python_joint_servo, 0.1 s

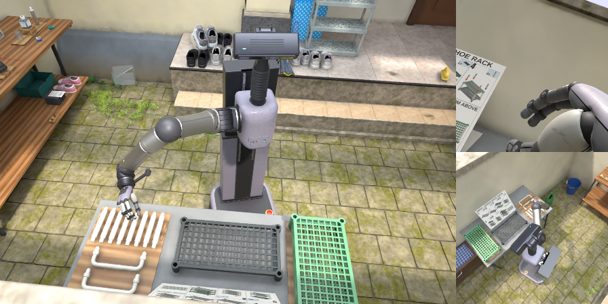R joints 132 41 -61 95 -63 96 65, 384 -522 190, 71 34 -61, 70 -35 62, 27, tips 13 20 104, 20 59 105, 5 60 105, -8 34 54. Torso joints 688. Base. Camera 1024 -299 1196, -66 12 -74, 16 99 2
arm.servo_j([2.304, 0.720, -1.073, 1.666, -1.102, 1.677, 1.139])
arm.gripper.move(0.027)
arm.move_thumb(0.013, 0.020, 0.104)
arm.move_index(0.020, 0.059, 0.105)
arm.move_middle(0.005, 0.060, 0.105)
arm.move_ring(-0.008, 0.034, 0.054)
torso.move(0.688)
base.move(0.000, 0.000, 0.000)

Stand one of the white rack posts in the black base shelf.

arm.servo_j([2.205, 0.731, -0.990, 1.612, -1.118, 1.683, 0.948])
arm.gripper.move(0.032)
arm.move_thumb(0.012, 0.017, 0.104)
arm.move_index(0.020, 0.061, 0.105)
arm.move_middle(0.005, 0.062, 0.105)
arm.move_ring(-0.008, 0.034, 0.055)
